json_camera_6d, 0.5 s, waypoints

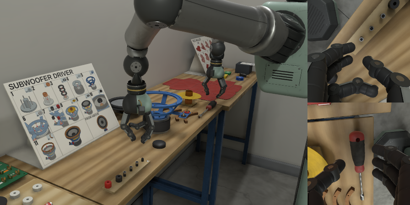R 313 -49 1572, -2 95 31, 87 17 -46, 44, tips 0 -32 145, 23 30 147, 0 30 147, -23 30 146. L -52 108 975, 1 95 31, -99 5 -12, 15, tips 0 16 146, 23 -15 147, 0 -17 147, -23 20 108. Base. Camera 1380, 3 -95 -32
{"right": {"position": [0.313, -0.049, 1.572], "rotation": [0.488, -0.262, 0.832, 0.872, 0.171, -0.458], "gripper": 0.044, "thumb": [0.000, -0.032, 0.145], "index": [0.023, 0.030, 0.147], "middle": [0.000, 0.030, 0.147], "ring": [-0.023, 0.030, 0.146]}, "left": {"position": [-0.052, 0.108, 0.975], "rotation": [0.132, 0.310, -0.942, -0.991, 0.048, -0.123], "gripper": 0.015, "thumb": [0.000, 0.016, 0.146], "index": [0.023, -0.015, 0.147], "middle": [0.000, -0.017, 0.147], "ring": [-0.023, 0.020, 0.108]}, "base": [0.000, 0.000, 0.000]}

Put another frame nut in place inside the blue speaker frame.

{"right": {"position": [0.313, -0.049, 1.572], "rotation": [0.488, -0.261, 0.833, 0.872, 0.171, -0.458], "gripper": 0.044, "thumb": [0.000, -0.032, 0.145], "index": [0.023, 0.029, 0.147], "middle": [0.000, 0.030, 0.147], "ring": [-0.023, 0.029, 0.147]}, "left": {"position": [-0.054, 0.147, 0.974], "rotation": [0.030, 0.309, -0.951, -0.999, 0.019, -0.026], "gripper": 0.015, "thumb": [0.000, 0.015, 0.146], "index": [0.023, -0.014, 0.147], "middle": [0.000, -0.017, 0.147], "ring": [-0.023, 0.020, 0.108]}, "base": [0.000, 0.000, 0.000]}
